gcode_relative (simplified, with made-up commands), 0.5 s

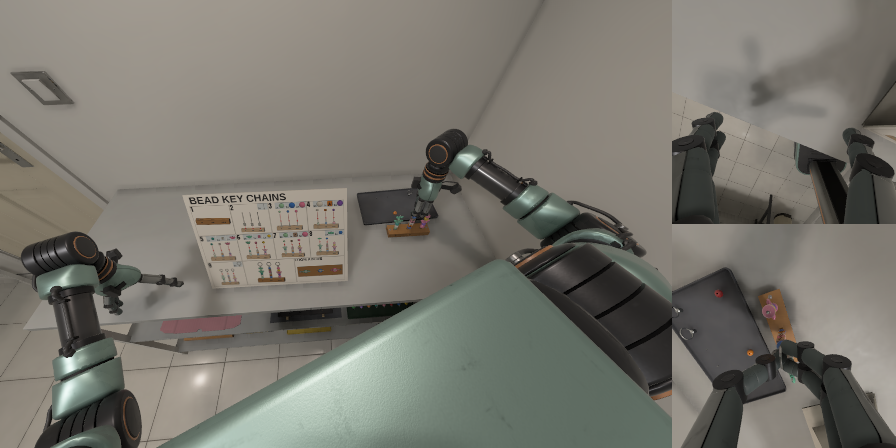R 410 -465 927, 0 0 -100, -80 60 0, 0, tips 0 -6 145, 12 4 146, -12 4 146. L 522 340 876, 0 0 -100, 0 -100 0, 126, tips 0 75 145, 12 -74 147, -12 -74 147. Base. Camera 119 -33 1486, 52 -26 -81, -44 -90 0

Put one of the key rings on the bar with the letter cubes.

T1 G91 G1 X1.7 Y1.7 Z-0.4 A-0.3 B0.0 C-56.3 S0.0
T1 M100 (middle) 0.0 -0.9 -1.0
